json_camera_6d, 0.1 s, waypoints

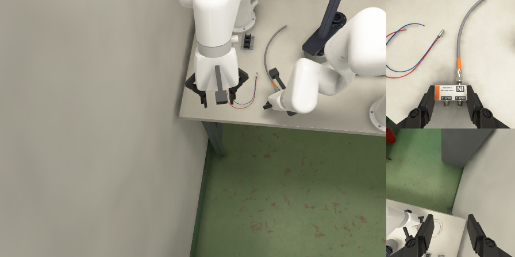R 62 -80 935, 10 67 74, -99 13 2, 60. L 304 -109 1308, -3 -11 99, 89 -45 -2, 54. Camera 1247, -19 -35 -92
{"right": {"position": [0.062, -0.080, 0.935], "rotation": [0.081, 0.731, -0.677, -0.992, 0.127, 0.018], "gripper": 0.060}, "left": {"position": [0.304, -0.109, 1.308], "rotation": [-0.446, -0.888, -0.115, 0.894, -0.447, -0.023], "gripper": 0.054}}

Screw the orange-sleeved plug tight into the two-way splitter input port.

{"right": {"position": [0.063, -0.081, 0.934], "rotation": [0.075, 0.735, -0.674, -0.992, 0.123, 0.024], "gripper": 0.060}, "left": {"position": [0.305, -0.116, 1.288], "rotation": [-0.448, -0.887, -0.114, 0.894, -0.448, -0.022], "gripper": 0.045}}
